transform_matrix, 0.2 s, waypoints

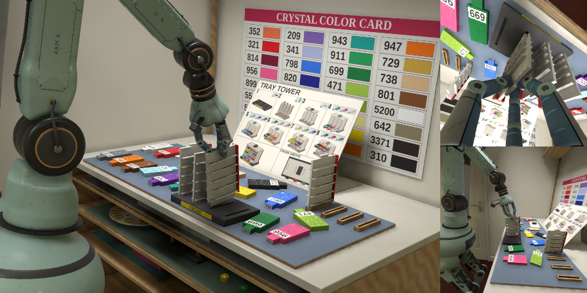R 382 -51 171, 37 0 -93, -1 100 0, 0, tips 0 -11 146, 5 5 145, -5 5 146. Base. Camera -467 -1009 527, 64 72 -26, 76 -65 5
matrix: -0.929 -0.007 0.369 0.382 -0.007 1.000 0.001 -0.051 -0.369 -0.002 -0.930 0.171; gripper: 0.000; thumb: 0.000 -0.011 0.146; index: 0.005 0.005 0.145; middle: -0.005 0.005 0.146
base: 0.000 0.000 0.000

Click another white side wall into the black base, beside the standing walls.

matrix: -0.929 -0.007 0.369 0.379 -0.008 1.000 0.001 -0.054 -0.369 -0.002 -0.929 0.169; gripper: 0.036; thumb: 0.000 0.018 0.127; index: -0.026 -0.015 0.116; middle: 0.026 -0.015 0.115
